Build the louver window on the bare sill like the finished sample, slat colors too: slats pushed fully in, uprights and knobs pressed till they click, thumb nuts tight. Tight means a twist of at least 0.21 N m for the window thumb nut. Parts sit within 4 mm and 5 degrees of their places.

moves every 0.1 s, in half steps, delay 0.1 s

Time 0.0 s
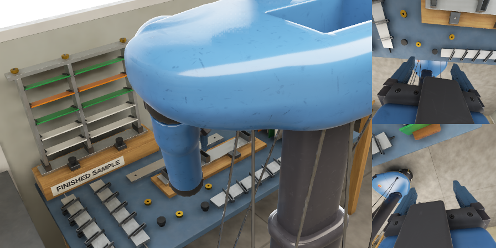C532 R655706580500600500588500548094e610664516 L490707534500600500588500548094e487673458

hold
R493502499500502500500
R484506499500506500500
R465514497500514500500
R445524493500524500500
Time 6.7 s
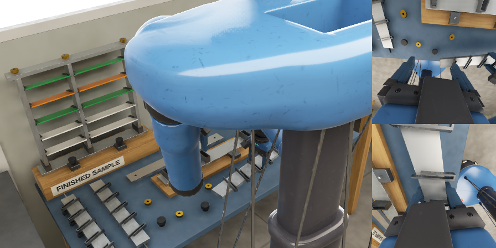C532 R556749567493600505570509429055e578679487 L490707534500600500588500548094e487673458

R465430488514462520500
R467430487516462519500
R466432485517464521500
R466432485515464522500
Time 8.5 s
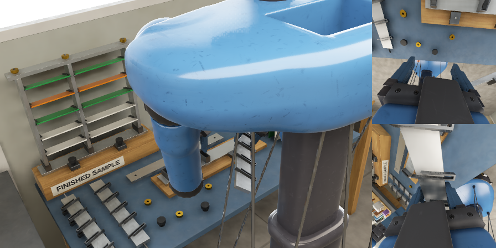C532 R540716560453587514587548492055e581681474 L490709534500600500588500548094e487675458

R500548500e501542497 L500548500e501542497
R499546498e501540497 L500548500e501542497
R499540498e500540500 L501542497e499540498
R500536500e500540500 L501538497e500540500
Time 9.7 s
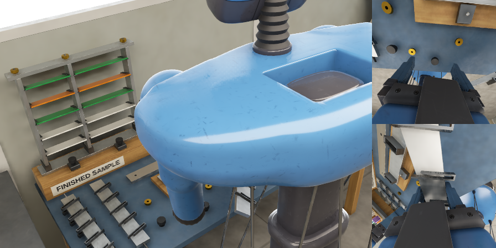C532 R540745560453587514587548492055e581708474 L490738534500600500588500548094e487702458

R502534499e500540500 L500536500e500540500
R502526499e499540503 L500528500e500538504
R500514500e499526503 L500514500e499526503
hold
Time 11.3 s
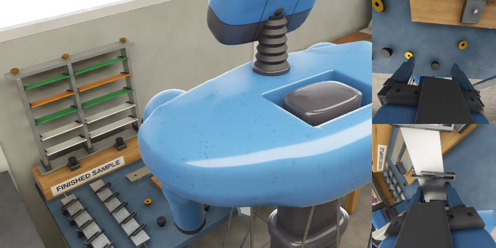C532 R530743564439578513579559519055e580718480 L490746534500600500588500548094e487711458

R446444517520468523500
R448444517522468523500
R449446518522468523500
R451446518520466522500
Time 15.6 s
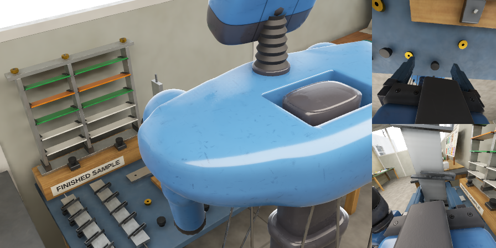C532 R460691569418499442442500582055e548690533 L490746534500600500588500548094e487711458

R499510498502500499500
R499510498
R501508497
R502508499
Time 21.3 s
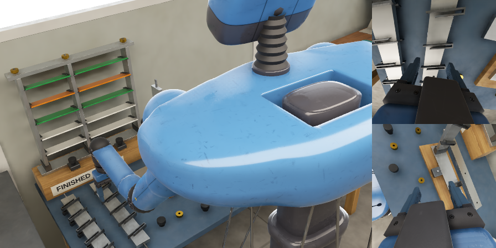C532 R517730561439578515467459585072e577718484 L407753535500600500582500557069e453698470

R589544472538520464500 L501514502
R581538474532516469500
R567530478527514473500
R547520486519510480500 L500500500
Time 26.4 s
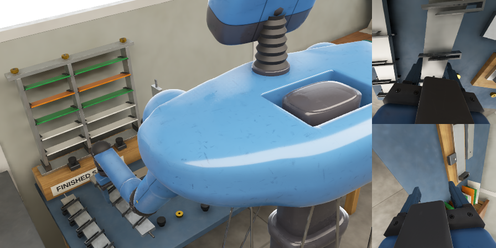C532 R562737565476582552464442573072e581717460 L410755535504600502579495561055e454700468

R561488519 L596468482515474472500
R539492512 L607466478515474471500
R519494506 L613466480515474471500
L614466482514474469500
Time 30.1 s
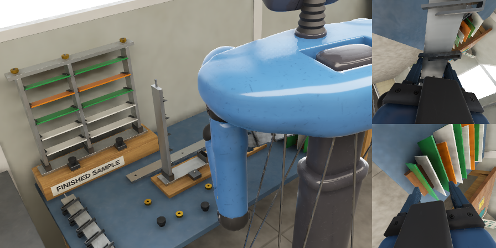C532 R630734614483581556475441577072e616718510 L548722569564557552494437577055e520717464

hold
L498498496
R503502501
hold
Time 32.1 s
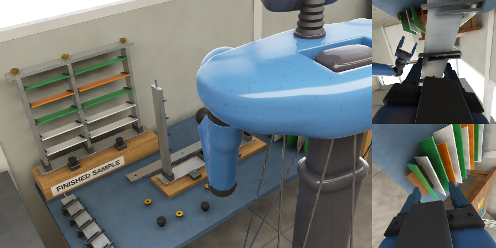C532 R629734613483581556475441577072e616718510 L552707611582523552455469584055e515716502

L507472588488492461500
L506476580487492464500
L505484564489492472500
L503494547492494479500
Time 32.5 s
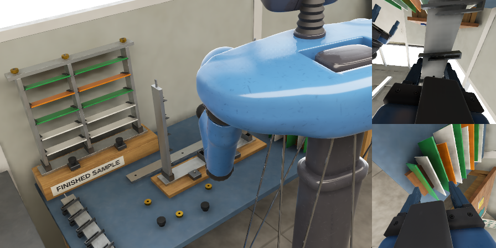C532 R629734613483581556475441577072e616718510 L554702630583505556444492583055e514710517

L502512526496496487500
L500524509497498495500
L500520500
L499510498
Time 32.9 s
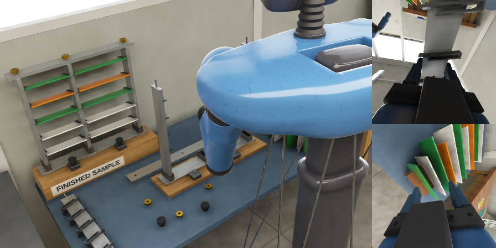C532 R629734613483581556475441577072e616718510 L554705635582500558442500582055e514708521

hold
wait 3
L502500499
L500502500
L499504498
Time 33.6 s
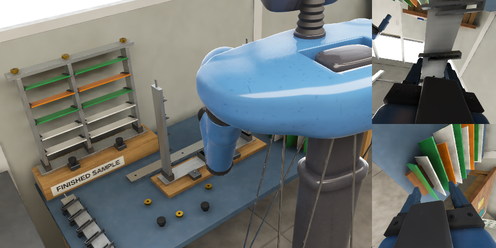C532 R629734613483581556475441577072e616718510 L554706635582500558442500582055e514708521

L499504498
L500506500
L500506500
L500508500
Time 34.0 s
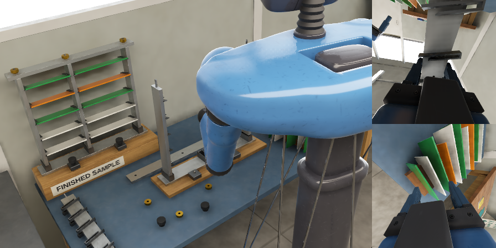C532 R629734613483581556475441577072e616718510 L554707635582500558442500582055e514708521

L499510498
L499508498
L502510499
L502510499
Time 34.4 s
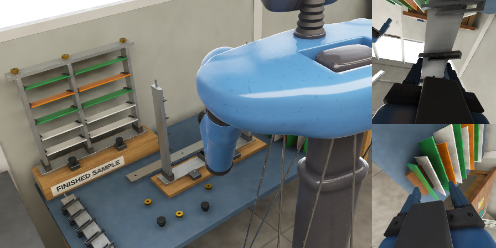C532 R629734613483581556475441577072e616718510 L554710635582500558442500582055e514708521

L499508498
L499508498502500499500
L500510500
L502510499
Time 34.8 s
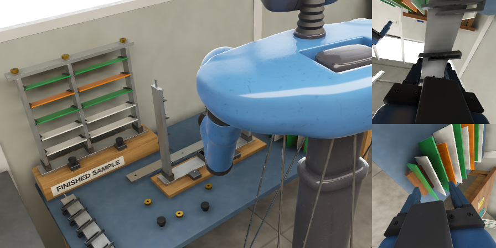C532 R629734613483581556475441577072e616718510 L554712635582500558442500582055e514708521

L502508499
L500508500
L500506500
L499504498
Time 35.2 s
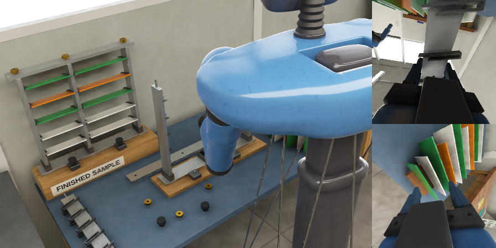C532 R629734613483581556475441577072e616718510 L554715635582500558442500582055e514708521

L499504498
L500506500
L503510501
L502512499
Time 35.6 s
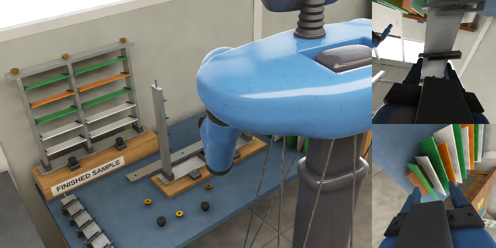C532 R629734612483581556475441577072e616718510 L554715635582499558442500582055e514708522

L502514499
L500518500
L501520502
L501522502
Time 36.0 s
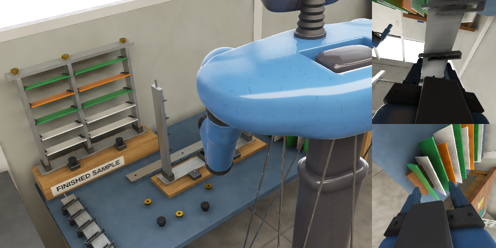C532 R629733612483581557475441577072e616718509 L554715634582499558442499582055e514708522

L502524499
L502526499
L502530499
L501502502498500501500
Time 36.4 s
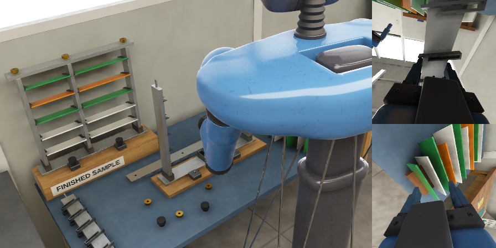C532 R629733612483581557475441577072e616718509 L554715635582498558442500582056e514708522

hold
hold
hold
hold
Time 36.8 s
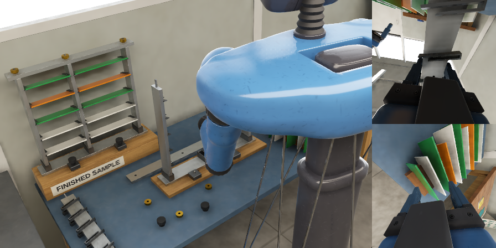C532 R629734613483581556475441577072e616718510 L554715635582497558442500582055e514708522

hold
L502500499497498504500
L502496499
L503494501
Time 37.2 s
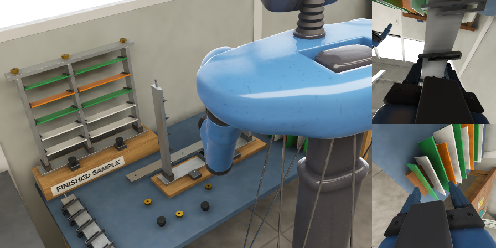C532 R629734613483581556475441577072e616718510 L554715635582498558442500582056e514708521

L503492501499500503500
hold
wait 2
L502494499
L502498499501500502517
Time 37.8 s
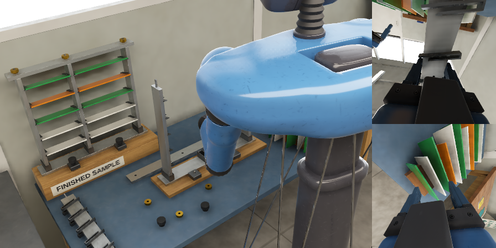C532 R629734613483581556475441577072e616718510 L554715635581499558442500581055e514708521

L502500499
hold
hold
hold
hold
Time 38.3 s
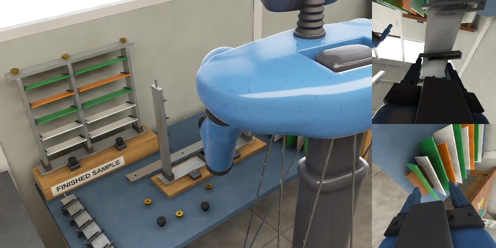C532 R629734613483581556475441577072e616718510 L554715635581499558442499581068e514708521

L497502499
L490500494
L480500486
L462500472
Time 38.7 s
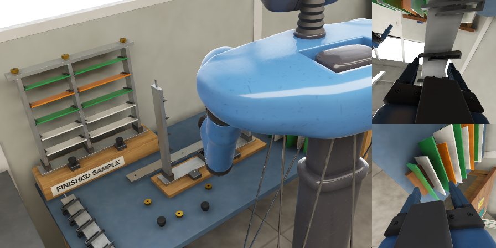C532 R629734613483581556475441577072e616718510 L554715634581500558442499581072e514709521

L449496460499500503500
L449478456503504510500
L455454458507506519500
L461428461512506534500
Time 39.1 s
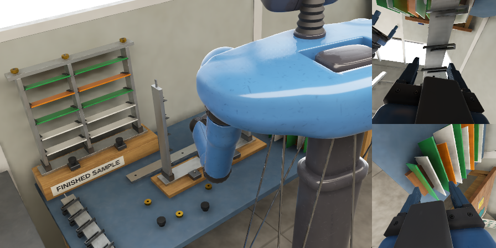C532 R629734613483581556475441577072e616718510 L544713626582502557443496582072e511711514

L463410465516506546500
L458398474517500552500
L450396480519494553500
L444398485520490550500
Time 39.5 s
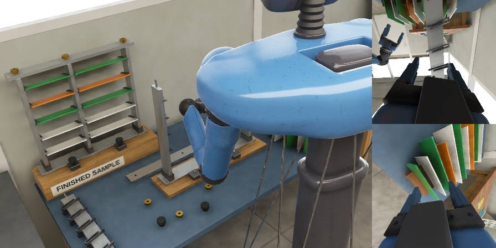C532 R629734613483581556475441577072e616718510 L534695619579522557450470581072e508711514

L438398488519484548500
L432400489520482546500
L427400487521480543500
L421404485520478541500
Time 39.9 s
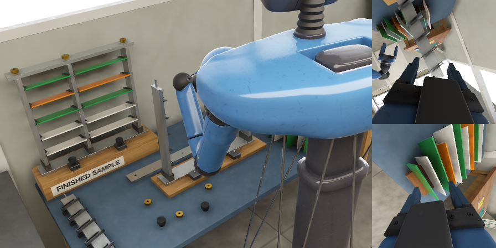C532 R629734613483581556475441577072e616718510 L520673616560539570458441569072e503707522

L416408483519478540496
L411414481519480540500
L404420480518482540500
L396432480513484540500
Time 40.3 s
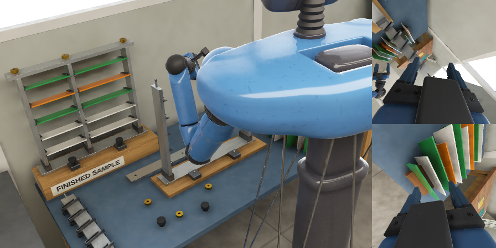C532 R629734613483581556475441577072e616718510 L502653612535542584470420553068e496700530

L389444479509484540500
L384458477503486538500
L381474476499490538500
L379494472493494537500
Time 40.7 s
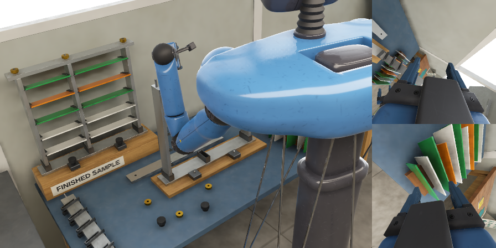C532 R629734613483581556475441577072e616718510 L481641608514542589488411544068e483691535

L380510470489496532500
L383524466487498529500
L387536464485500525500
L394548461484500521500
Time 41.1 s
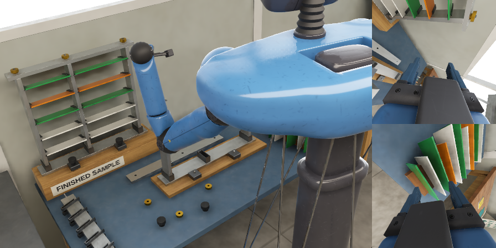C532 R629734613483581556475441577072e616718510 L451642600498550586512414550068e471687530

L400556455481502520500
L407562452480504519500
L413568449481504516500
L417574445480504514500
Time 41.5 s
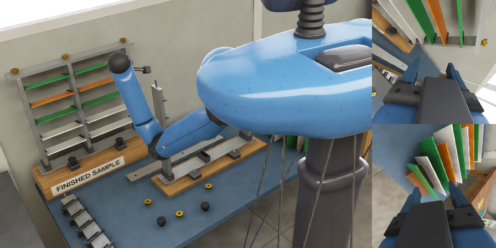C532 R629734613483581556475441577072e616718510 L430652592491559580524423560068e464688521

L423578442478506513500
L430580439477506511500
L435584436477508511500
L440586432477510511500
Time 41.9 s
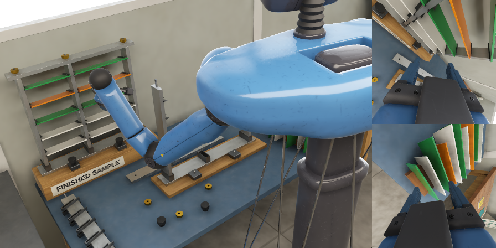C532 R629734613483581556475441577072e616718510 L410671578488572569536439570068e462691512

L445588429476510510500
L451588428473512509500
L456588424471514510500
L460586419470514508500
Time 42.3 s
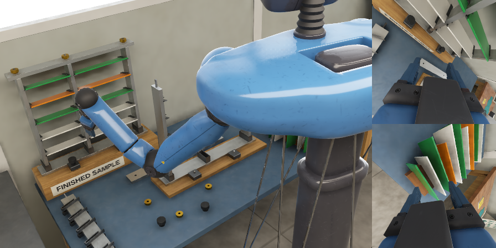C532 R629734613483581556475441577072e616718510 L398691563488582555547456576068e461694505

L464586417470516506500
L469586415469518504500
L472584411468520502500
L477582407467522501500
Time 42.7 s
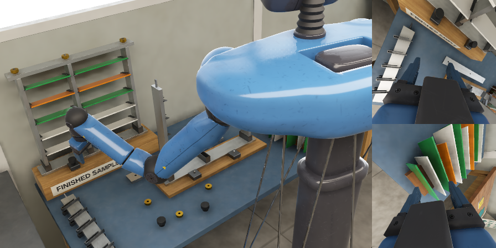C532 R629734613483581556475441577072e616718510 L390711544490592537559476577068e461696500

L480580405464524500500
L483580406466524499500
L483580410467524496500
L486584427473520495500
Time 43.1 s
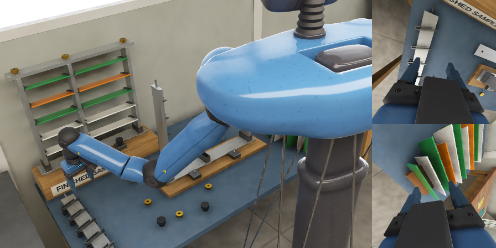C532 R629734613483581556475441577072e616718510 L385730523495599514572494569068e461696495

R500500500 L490584447481514498500
L495572471488506499500
L498554492
L499530503
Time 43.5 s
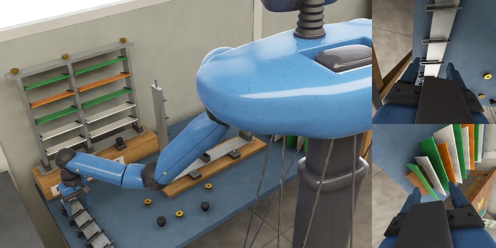C532 R629734613483581556475441577072e616718510 L382748511499600499579502561068e461697493

L501512502501500502500
hold
L500500500
hold
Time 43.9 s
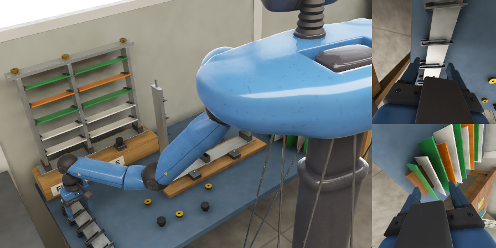C532 R629734613483581556475441577072e616718510 L382752511498600499579502561068e461697493

hold
L499508503
L500516504
L499524507501500497500
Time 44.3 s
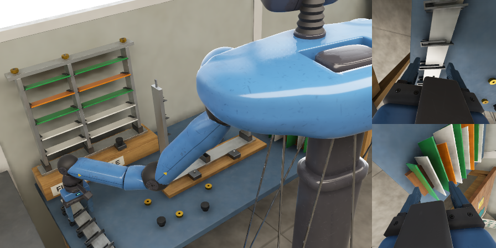C532 R629734613483581556475441577072e616718510 L382753511498600499579502561068e461697493

L499532507
L500536504502502499500
L501534502
L499528498500500500500
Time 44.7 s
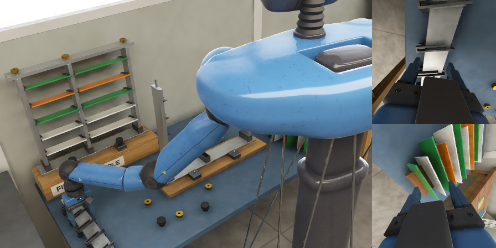C532 R629734613483581556475441577072e616718510 L382761513499600500580501560068e460696494

L499520498
L500510500
L500504500
L500502500
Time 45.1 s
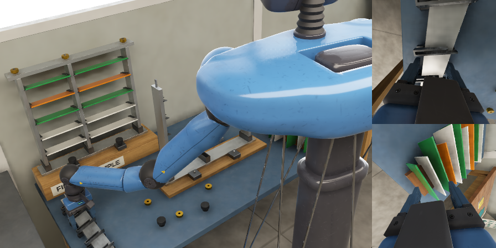C532 R629734613483581556475441577072e616718510 L382764512500600499580501560068e459695494

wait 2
L500500500500500500460
L500500500500500500460
L500498500500500500460
hold
L502500499500500500460
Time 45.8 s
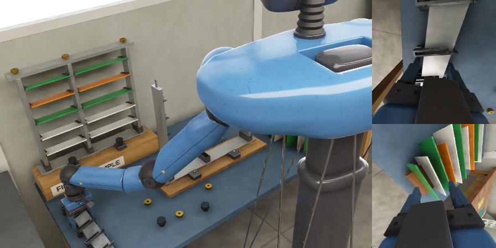C532 R629734613483581556475441577072e616718510 L382765512499600499580501560063e459695494

L502500499500500500490
L502500499500500500490
L500500500500500500490
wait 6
L500502500
hold
hold
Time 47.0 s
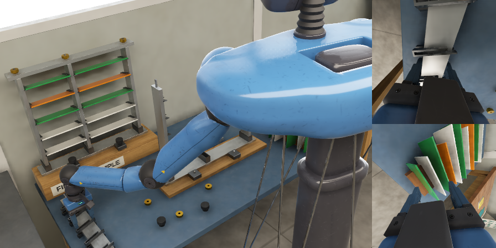C532 R629734613483581556475441577072e616718510 L382765512500600499580501560055e459695494

R489496501503498496500 L502492499
R474490502505494493500 L502476499
R453480501512490488500 L500448500
R433474499516486483500 L499424503501500502500
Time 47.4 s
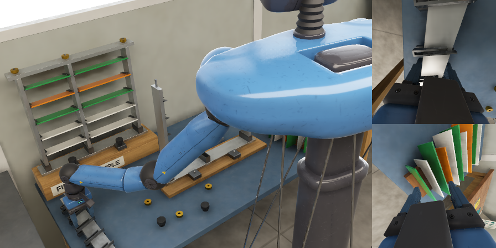C532 R625732613485580558470440574072e616718508 L382761512500600500580501560055e460696494

R412466494525480479500 L501402511503504505500
R398460488532476475469 L503388523505510511500
R395460480537472475500 L506388539508516516500
R396462475540470476500 L509392551511520522500
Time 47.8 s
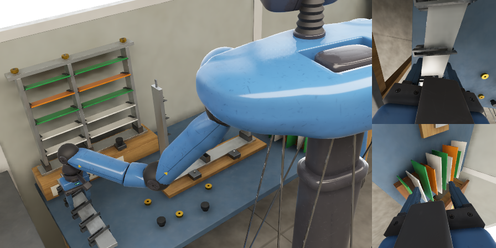C532 R604724611488569572448434555072e621716498 L382740516493600503583504556055e462698494

R398462470542468477500 L517394561513524527500
R401462466545466478500 L523400569516528528500
R401462462546464480500 L527404574517530530500
R402464459544464481500 L532408574517530530500
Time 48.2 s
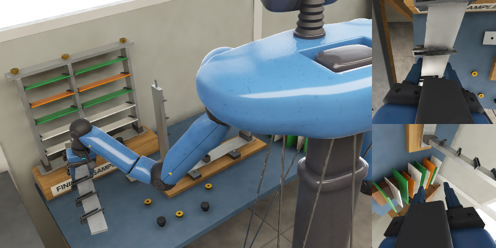C532 R582716604480546587427434518042e636712491 L386717530474595518590517540055e467700497

R404466458544464481500 L534408575516530528500
R403468456547466482500 L539408575516530528500
R404468458547468482500 L543410575516532528500
R407470461547470482500 L547410573515532526500
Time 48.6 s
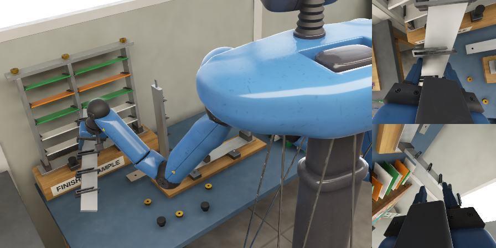C532 R560708595461519590418448476041e648711497 L395697547460584537592533522055e471702501

R421474470541476484500 L549410572514532524500
R434478483534480488500 L551412573514532524500
R451484504521488492500 L555412571514530524500
R466492521510494497500 L559412569514530524500
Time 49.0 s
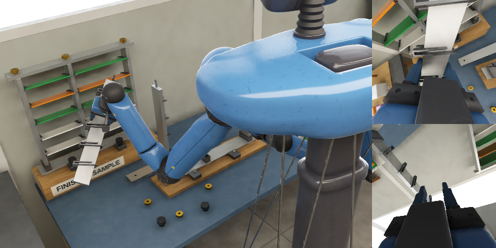C532 R543703590447499585420468450041e646713504 L406678563457571556587549504055e472701506

R481496520 L562414568512532525500
R494500510 L564416567511532523500
R499500503 L570418566513532522500
L576422565512532521500
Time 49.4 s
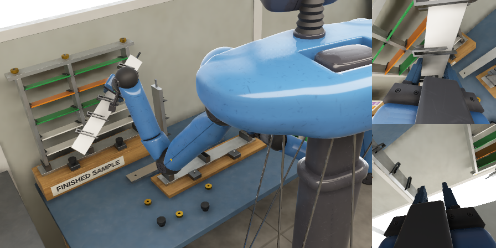C532 R539702593446497584420469448041e641715506 L420659578461557572576565490055e471698514

L583426564511532519500
L586430562513534518500
L593438562513536518500
L596446560512536516500
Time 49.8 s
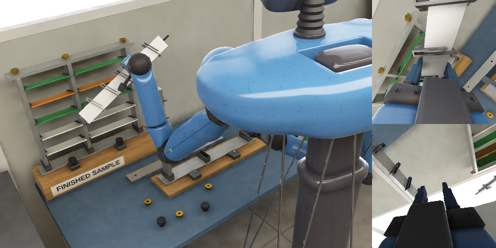C532 R539702593446497584420469448041e641715506 L439643593474545586561576479055e472693523

L603458556511536513500
L611470553511536508500
L616486550508536503500
L618500545504536500500
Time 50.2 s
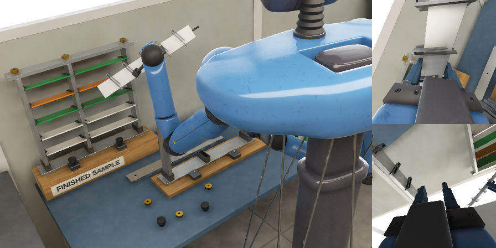C532 R539702593446497584420469448041e641715506 L459636604493537593549582471055e478691531

L616518537502536495500
L615536530499536489500
L612548523497534484500
L609560513491532482500
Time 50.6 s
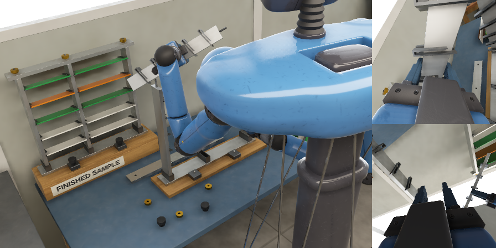C532 R539702593446497584420469448041e641715506 L489641613524535591542580458055e487694534

L605570504488530479500
L599576498486528476500
L595580489482526473500
L591582482480524472500
